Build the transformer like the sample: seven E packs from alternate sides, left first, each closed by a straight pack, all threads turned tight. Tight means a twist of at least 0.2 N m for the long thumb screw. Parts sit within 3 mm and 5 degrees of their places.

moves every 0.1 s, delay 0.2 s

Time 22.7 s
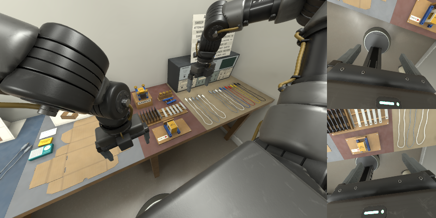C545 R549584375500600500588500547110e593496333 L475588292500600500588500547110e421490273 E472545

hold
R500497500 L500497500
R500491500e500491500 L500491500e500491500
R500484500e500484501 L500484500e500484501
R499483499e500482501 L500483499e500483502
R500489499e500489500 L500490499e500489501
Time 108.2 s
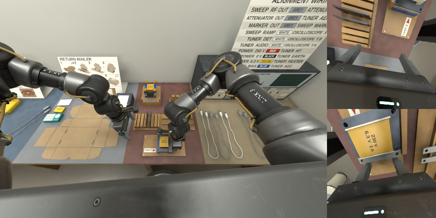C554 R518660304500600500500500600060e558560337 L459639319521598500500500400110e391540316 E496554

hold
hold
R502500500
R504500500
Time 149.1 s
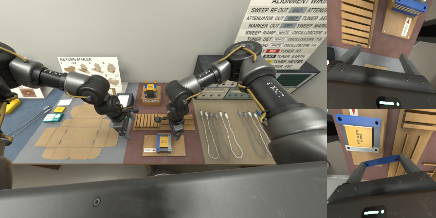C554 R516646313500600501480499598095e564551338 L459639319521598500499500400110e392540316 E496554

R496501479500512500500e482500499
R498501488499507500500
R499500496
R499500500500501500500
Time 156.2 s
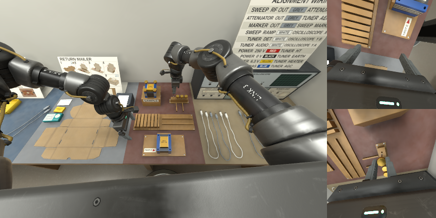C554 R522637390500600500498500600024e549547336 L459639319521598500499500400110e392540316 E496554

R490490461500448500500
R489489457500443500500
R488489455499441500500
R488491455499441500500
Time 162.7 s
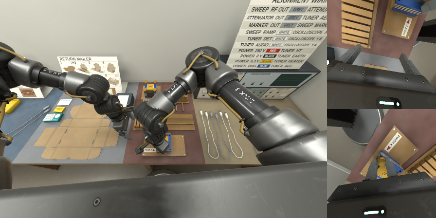C554 R495647294500600498440501580024e536554333 L459639319521598500499500400110e391540316 E496554

R500501500500560500500e499495500
R500501500500555500500e500495501
R500501500500535500500
R500501500500514500500
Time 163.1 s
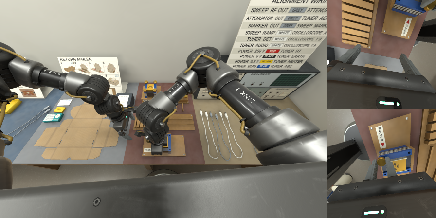C554 R495647294499600499522501598024e536553333 L459640319521598500499500400110e391540316 E496554

hold
hold
R500501500500499500516
hold
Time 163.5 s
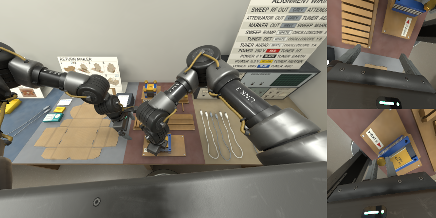C554 R495647294498600499543501590024e536553333 L459639319521598500499500400110e391540316 E496554

hold
hold
R500498500
R501491502
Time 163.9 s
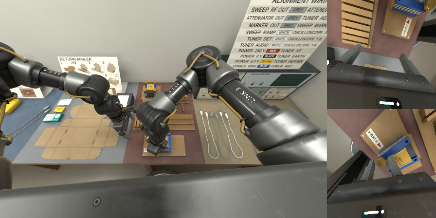C554 R495647294498600499542502591040e536553333 L459639319521598500499500400110e391540316 E496554

R504484509500499500500
R510487526500497500500
R515493544500494500500e539487511
R519499554500493500500e542491509
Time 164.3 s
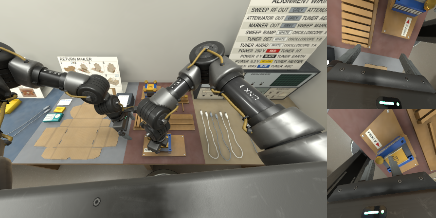C554 R497643299498600499540501592040e541548335 L459639319521598500499500400110e392540316 E496554

R521501557500493500500e541491507
R520503556500493500500
R519502557501493500500
R520502556501493500500
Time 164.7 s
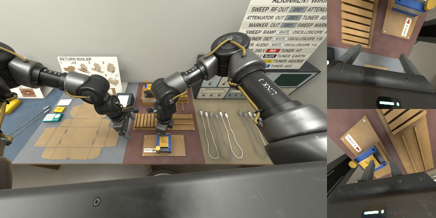C554 R505643322499600498530502595040e558545337 L459639319521598500499500400110e391540316 E496554

R521501558501493500500
R520502557501492500500e513495500
R520502556501492500500e507495500
R519502556501493500500e502498500
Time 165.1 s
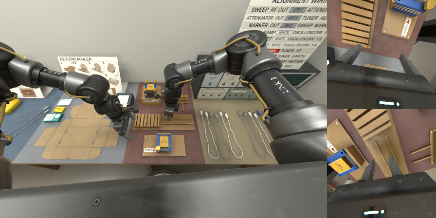C554 R514644347499600499520501598040e567544338 L459639319521598500499500400110e391540316 E496554

R519502556501493499500
R519502555501493499500
R519501555501493500500
R517502548501494500500
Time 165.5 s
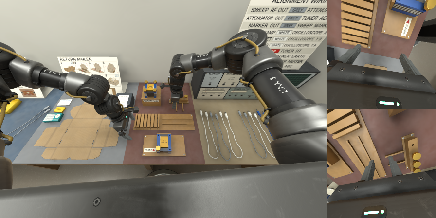C554 R523645371500600499510501600040e565544338 L459639319521598500499500400110e391540316 E496554

R514502540501495500500e480518499
R509501529501496499500e479518497
R505501519501497499500e482515497
R503501510
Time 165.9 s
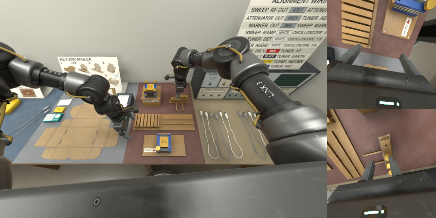C554 R529645388500600499502501600040e557551337 L459639319521598500499500400110e391540316 E496554

R502501503
hold
hold
hold
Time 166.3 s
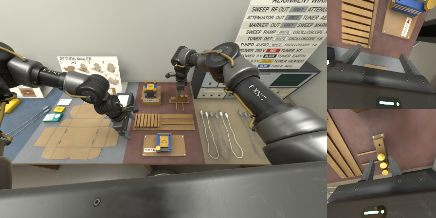C554 R530645391500600500501500600040e554553337 L459639319521598500499500400110e391539316 E496554

hold
R499508500
R498516500
R498518499
R499514500500500500473
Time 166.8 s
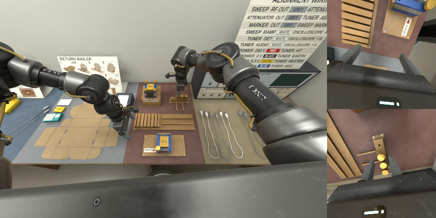C554 R530647391500600500501500600040e553555337 L459639319521598500499500400110e391540316 E496554

hold
R500502499
hold
hold
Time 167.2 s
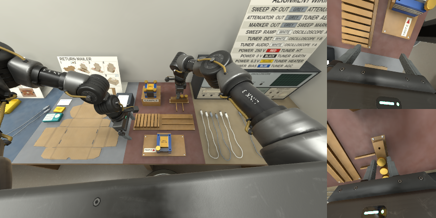C554 R529652391500600500501500600024e552558336 L459639319521598500499500400110e391539316 E496554

R500495500
R500490500
R500484500
R501482499
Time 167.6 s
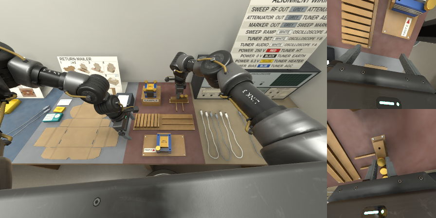C554 R529651391500600500501500600024e552557336 L459639319521598500499500400110e391539316 E496554

R501479500
R500479499
R500479500
R500482498500498500500
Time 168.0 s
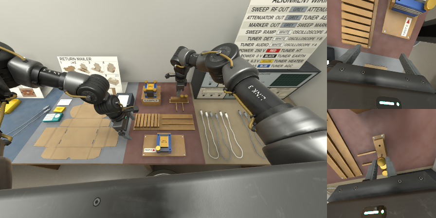C554 R529643391500600500501500600024e555551337 L459639319521598500499500400110e391540316 E496554

R498488491500488500500
R497495481500474500500
R495499469500459500500
R493499461499449500500e522476499
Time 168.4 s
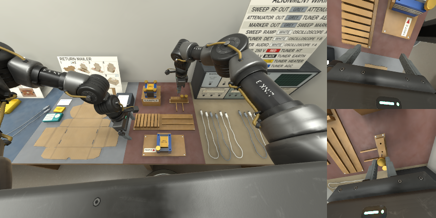C554 R529637388500600501489499599024e560544337 L459639319521598500499500400110e391539316 E496554

R492499457499444500500e519478498
R492498456499443500500e516483498
R492499456500442500500e512483497
R492499457500442500500e507488498
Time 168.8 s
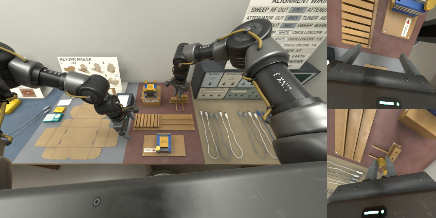C554 R526637372500600501423500564024e568536337 L459639319521598500499500400110e391540316 E496554

R493499456499441500500e505491498
R492499456499441500500
R492499456500441500500
R492498456500442500500
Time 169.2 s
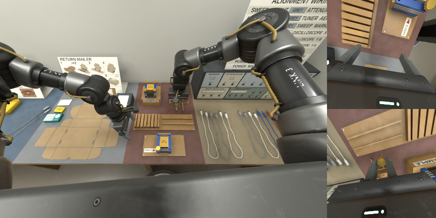C554 R523637353500600500401500484024e570531336 L459639319521598500499500400110e391540316 E496554

R492499456500441500500e486487497
R492499456500441500500e480487496
R493499457500442499500e481490497
R493499456499441499500e486502500
